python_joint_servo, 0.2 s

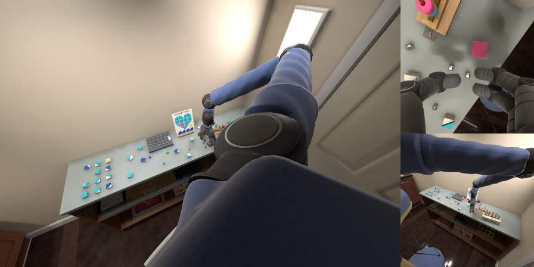R joints 61 93 -99 115 -55 -14 -64, 391 -656 52, 0 0 -100, -99 14 0, 19, tips 0 -21 159, 15 20 160, -15 20 160. Torso joints 915. Base. Head -58 48. Camera 95 -78 879, 35 -57 -75, -85 -52 0
arm.servo_j([1.071, 1.621, -1.732, 2.007, -0.953, -0.242, -1.125])
arm.gripper.move(0.019)
arm.move_thumb(0.000, -0.021, 0.159)
arm.move_index(0.015, 0.020, 0.160)
arm.move_middle(-0.015, 0.020, 0.160)
torso.move(0.915)
base.move(0.000, 0.000, 0.000)
head.move(-1.021, 0.837)

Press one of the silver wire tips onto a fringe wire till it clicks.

arm.servo_j([1.050, 1.594, -1.742, 2.017, -0.930, -0.269, -1.148])
arm.move_index(0.015, 0.021, 0.160)
